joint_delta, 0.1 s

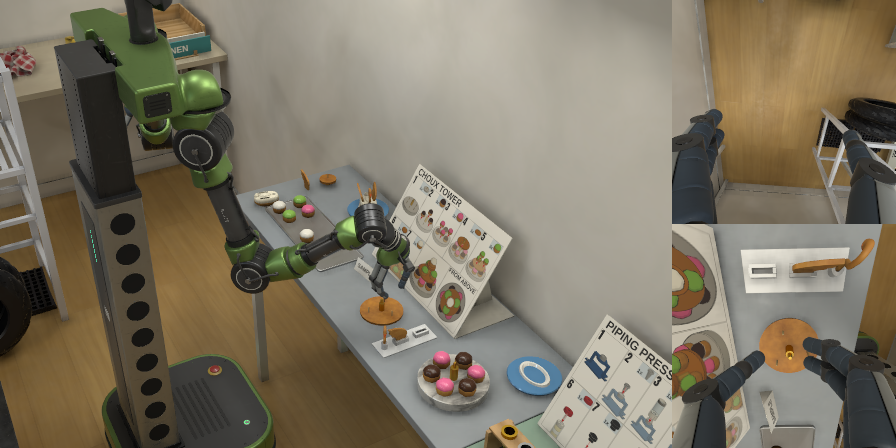R joints 39 9 117 26 -94 147, 460 -466 101, 0 0 -100, -100 -6 0, 41, tips 0 -30 145, 12 29 146, -12 29 146. L joints 72 31 76 -42 -114 -88, 181 759 57, 0 0 -100, -100 0 0, 126, tips 0 75 145, 12 -74 147, -12 -74 147. Torso joints 575. Base. Camera -483 -1918 1444, 39 73 -55, 88 -48 -1

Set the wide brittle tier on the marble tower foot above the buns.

R457448530453547553499t500500500i500500500m500500500 B500500500
